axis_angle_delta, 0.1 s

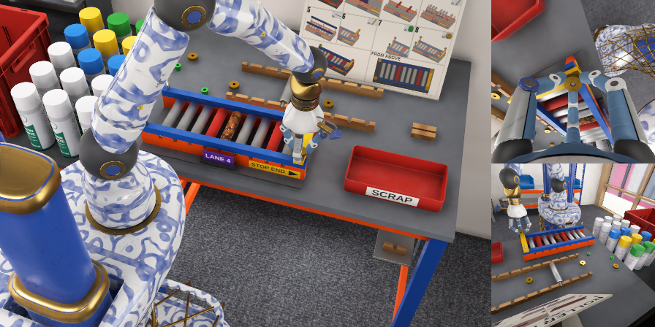R 352 -302 102, 0 0 -100, -60 80 0, 24, tips 0 -20 146, 17 9 146, -18 10 146. Base. Camera -529 -518 1077, 61 25 -75, 36 -93 -1

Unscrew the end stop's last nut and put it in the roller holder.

position: 0.0 0.0 0.1; rotation: 0.00 0.00 -1.00 1.0; gripper: 1.0; thumb: 0.0 0.3 -0.1; index: -0.3 -0.3 -0.1; middle: 0.3 -0.3 -0.1
base: 0.0 0.0 0.0
